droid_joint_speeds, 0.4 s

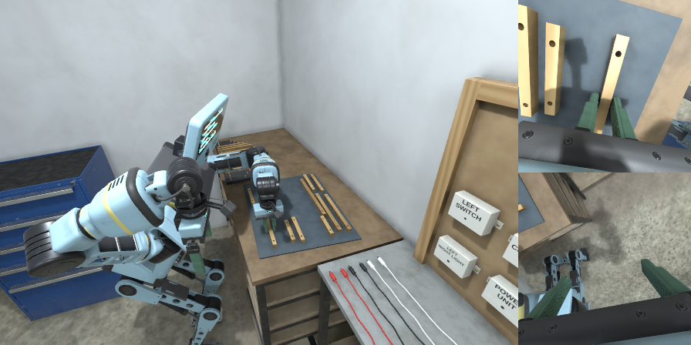R joints 66 138 1 110 144 -105 15, 272 -418 284, 0 0 -100, 0 -100 0, 110. L joints 132 1 -84 90 96 -96 8, 445 -79 25, 0 0 -100, -99 -13 0, 21. Torso joints 272. Base. Camera 429 -890 759, -1 87 -50, 100 -4 -8

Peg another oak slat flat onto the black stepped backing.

[0.00, 0.00, 0.00, 0.00, 0.00, 0.00, 0.00, 0.00, -0.02, 0.00, -0.01, 0.01, -0.02, 0.01, 0.00, 0.81, 0.000, 0.000, 0.000, 0.000]
